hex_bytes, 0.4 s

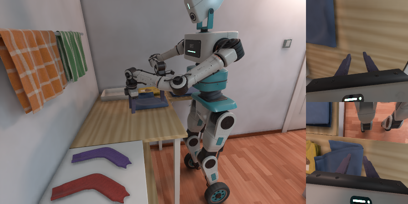R 47 461 1141, 2 98 21, 8 21 -98, 49. L -166 460 961, -11 98 17, 36 20 -91, 49. Base. Camera 1322, -2 40 92, 100 6 0

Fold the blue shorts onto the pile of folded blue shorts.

7759367B481B7BE7079DA8007F57FB7FF80480E9DF7BF80170A
